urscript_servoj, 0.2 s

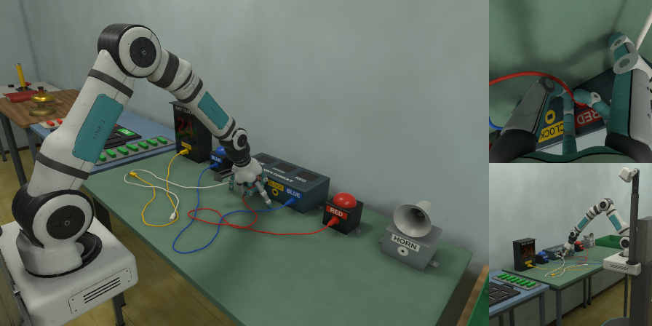R joints -3 29 107 -1 17 0, 681 31 25, 44 2 -90, 90 5 44, 1, tips 0 -3 134, 89 -30 144, 15 0 124, -6 3 134, -89 -29 145. Torso joints 562. Base. Camera -67 -647 582, 65 64 -41, 70 -71 2
servoj([-0.0492, 0.5097, 1.8751, -0.0094, 0.3005, 0.0068])
rq_move(254)
set_thumb([0.000, -0.003, 0.134])
set_index([0.089, -0.030, 0.144])
set_middle([0.015, 0.000, 0.124])
set_ring([-0.006, 0.003, 0.134])
set_little([-0.089, -0.029, 0.145])
set_torso([0.562])
set_base([0.000, 0.000, 0.0000])

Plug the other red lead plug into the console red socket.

servoj([-0.0383, 0.5054, 1.8707, 0.0831, 0.3156, -0.1288])
rq_move(236)
set_thumb([0.000, 0.021, 0.106])
set_index([0.089, -0.029, 0.144])
set_middle([-0.001, 0.000, 0.118])
set_ring([0.011, -0.016, 0.110])
set_little([-0.090, -0.029, 0.145])
set_base([0.000, 0.000, -0.0002])
